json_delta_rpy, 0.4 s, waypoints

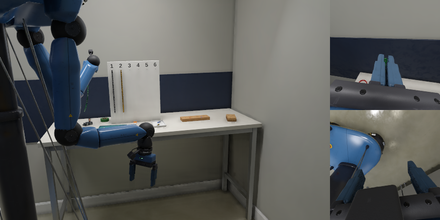R 318 -274 726, -15 -1 -99, 40 -91 -5, 94. L 502 524 1169, 28 92 -28, 89 -36 -27, 8. Base. Camera -299 -1099 1283, 66 71 -23, 73 -68 -2

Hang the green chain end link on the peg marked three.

{"right": {"position": {"x": -0.1, "y": -0.1, "z": 0.0}, "rotation": {"roll": 0.1, "pitch": 0.0, "yaw": 0.0}}, "left": {"position": {"x": 65.7, "y": -148.2, "z": 2.1}, "rotation": {"roll": 19.5, "pitch": 0.9, "yaw": -11.9}, "grip": 0.00}, "base": {"forward": -0.1, "left": 0.0, "turn_left": 0.0}}
